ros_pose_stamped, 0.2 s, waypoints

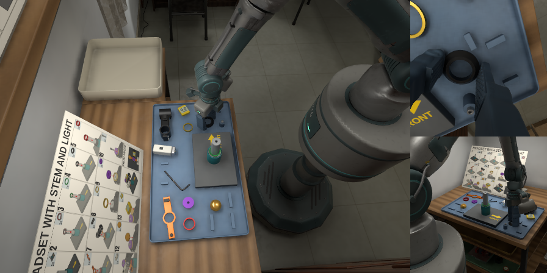R 528 57 19, -6 -12 -99, -43 -89 13, 45. Camera 464 571 801, 8 -48 -88, -98 -22 3
pose: {position: {x: 0.5283, y: 0.0566, z: 0.0194}, orientation: {x: 0.973, y: -0.223, z: -0.014, w: 0.066}}
gripper: {position: 0.0448}

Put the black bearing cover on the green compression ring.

pose: {position: {x: 0.5276, y: 0.0583, z: 0.0198}, orientation: {x: 0.966, y: -0.221, z: -0.027, w: 0.130}}
gripper: {position: 0.0389}
